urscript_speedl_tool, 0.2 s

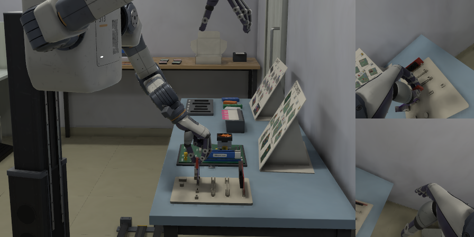R 122 94 1453, 0 100 0, 96 0 -29, 96, tips 15 -12 123, 21 106 124, 4 106 125, -13 107 122, -28 104 102. L 59 516 1657, 0 100 0, -100 0 7, 3, tips 15 -38 124, 23 -56 125, 7 -56 125, -10 -40 58, -21 -40 53. Base. Camera 1431, 0 23 97, 100 0 0

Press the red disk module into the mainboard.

speedl(in_tool([0.000, 0.000, 0.000, 0.00, 0.00, 0.00]), a=5) # right
rq_move(0) # right
set_thumb([0.000, 0.000, 0.000]) # right
set_index([0.000, 0.000, 0.000]) # right
set_middle([0.000, 0.000, 0.000]) # right
set_ring([0.000, 0.000, 0.000]) # right
set_little([0.000, 0.000, 0.000]) # right
speedl(in_tool([-0.178, 0.027, -0.063, 0.01, 0.01, 0.00]), a=5) # left
rq_move(255) # left
set_thumb([0.000, 0.000, 0.000]) # left
set_index([0.000, 0.000, 0.000]) # left
set_middle([0.000, 0.000, 0.000]) # left
set_ring([0.001, -0.004, -0.005]) # left
set_little([0.000, 0.000, 0.000]) # left
set_base([0.000, 0.000, 0.00])
